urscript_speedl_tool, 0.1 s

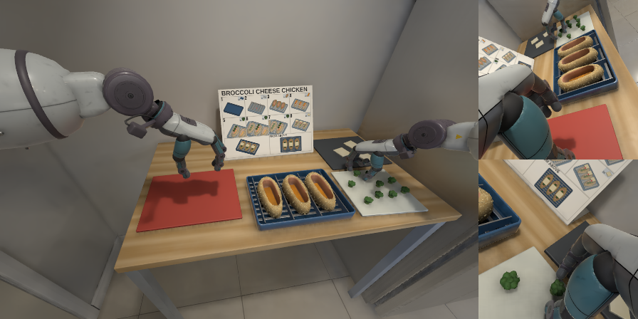R 463 479 537, 0 100 1, -49 0 87, 23, tips 21 28 153, 22 88 154, 9 54 93. L -106 339 396, -1 100 -1, -90 -1 -43, 67, tips 22 -14 153, 30 -101 155, 6 -102 155. Base. Camera 1368, 0 61 79, 100 0 0

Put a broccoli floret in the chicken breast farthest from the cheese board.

speedl(in_tool([0.000, 0.000, -0.021, 0.00, 0.00, 0.00]), a=5) # right
rq_move(205) # right
set_thumb([0.000, 0.000, 0.000]) # right
set_index([0.000, 0.000, 0.000]) # right
set_middle([0.000, 0.000, 0.000]) # right
speedl(in_tool([0.000, 0.000, 0.000, 0.00, 0.00, 0.00]), a=5) # left
rq_move(110) # left
set_thumb([0.000, 0.000, 0.000]) # left
set_index([0.000, 0.000, 0.000]) # left
set_middle([0.000, 0.000, 0.000]) # left
set_base([0.000, 0.000, 0.00])
